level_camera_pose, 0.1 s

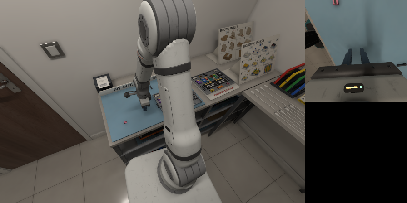R -54 639 458, 0 100 0, -31 0 95, 24. Base. Head -17 52. Camera 697, 0 78 62, 100 0 0
R487660365500600500469500595024 B500500500 E500500

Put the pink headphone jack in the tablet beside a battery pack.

R474660356500600499472501596024
